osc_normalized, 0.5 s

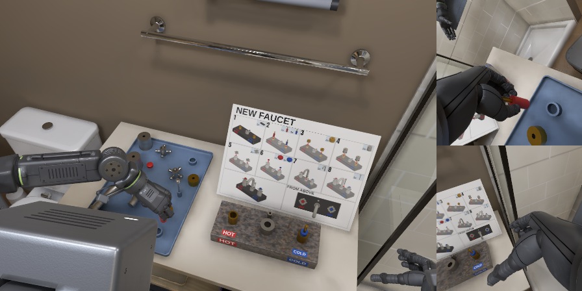R 486 -276 262, 16 74 -66, 92 -36 -18, 81, tips 13 -10 103, 18 89 104, 3 90 105, -11 90 102, -24 88 86. L 386 247 114, 25 0 -97, -1 100 0, 12, tips 13 -25 104, 20 -51 105, 5 -50 105, -8 -34 50, -18 -33 45. Base. Camera 69 -142 885, 58 38 -72, 56 -83 1

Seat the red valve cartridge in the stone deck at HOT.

[0.003, 0.000, -0.001, 0.000, 0.000, 0.000, -1.00, 0.000, 0.000, 0.000, 0.000, 0.000, 0.000, 0.000, 0.000, 0.000, 0.000, 0.000, 0.000, 0.000, 0.000, 0.000, 0.417, -0.490, 0.138, 0.004, 0.006, 0.029, 1.00, 0.001, -0.024, -0.012, -0.006, 0.016, -0.012, 0.001, 0.009, -0.007, 0.001, -0.006, -0.011, -0.003, -0.009, -0.017, 0.000, 0.000, 0.000]
